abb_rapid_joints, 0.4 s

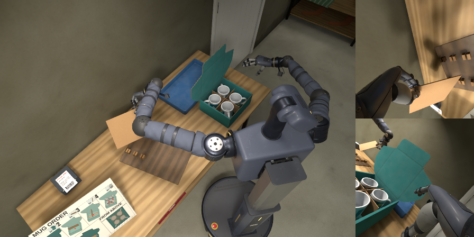R joints 59 39 -55 59 131 -54 -78, 683 -192 215, 26 51 -82, 36 74 57, 96, tips 15 -12 123, 24 105 124, 6 106 125, -10 40 66, -21 39 60. L joints 101 65 -113 88 54 -95 13, 481 575 254, -58 65 -49, -79 -31 53, 0, tips 15 -40 124, 24 -54 125, 6 -53 125, -10 -42 56, -22 -41 51. Torso joints 759. Base. Camera -395 408 1451, 54 -5 -84, -17 -98 -6
T_ROB_R: MoveAbsJ [58.6,39.4,-54.9,58.5,131.2,-53.5,-78.2], vmax, fine, tool0;
T_ROB_R: g_MoveTo 96.0;
T_ROB_R: Set_thumb [14.8,-12.1,122.7];
T_ROB_R: Set_index [23.9,105.3,124.5];
T_ROB_R: Set_middle [6.3,106.1,125.2];
T_ROB_R: Set_ring [-10.2,39.9,66.0];
T_ROB_R: Set_little [-21.4,39.5,59.5];
T_ROB_L: MoveAbsJ [101.4,65.1,-113.4,87.7,53.9,-94.6,12.8], vmax, fine, tool0;
T_ROB_L: g_MoveTo 0.0;
T_ROB_L: Set_thumb [15.4,-40.2,123.9];
T_ROB_L: Set_index [23.6,-53.5,125.2];
T_ROB_L: Set_middle [6.5,-52.9,125.4];
T_ROB_L: Set_ring [-10.3,-41.6,56.5];
T_ROB_L: Set_little [-21.6,-41.1,51.5];
Set_torso [759.4];
Set_base [0.0,0.0,0.0];

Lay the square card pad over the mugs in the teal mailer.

T_ROB_R: Set_thumb [14.9,-12.0,123.1];
T_ROB_R: Set_index [23.9,106.0,124.5];
T_ROB_R: Set_middle [6.3,106.3,125.1];
T_ROB_R: Set_ring [-10.3,40.1,65.4];
T_ROB_R: Set_little [-21.0,39.5,59.6];
T_ROB_L: MoveAbsJ [103.8,68.3,-112.2,95.0,56.9,-94.0,-2.4], vmax, fine, tool0;
T_ROB_L: Set_thumb [17.2,-54.7,117.8];
T_ROB_L: Set_index [21.6,-47.0,122.0];
T_ROB_L: Set_middle [5.5,-44.4,120.9];
T_ROB_L: Set_ring [-10.3,-42.6,55.9];
T_ROB_L: Set_little [-21.2,-41.1,51.4];
